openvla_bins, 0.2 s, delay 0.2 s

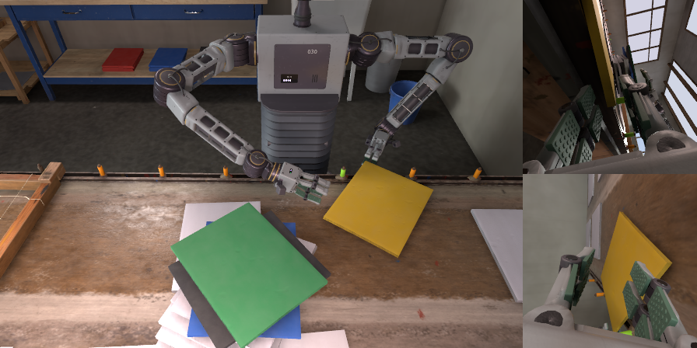R 192 58 1197, 92 40 2, -24 51 83, 51. L 435 -57 1463, -47 63 -62, 5 -68 -73, 35. Camera 1000, -1 -72 -69

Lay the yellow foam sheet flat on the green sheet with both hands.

128 128 128 128 128 128 117 123 134 121 128 128 129 53
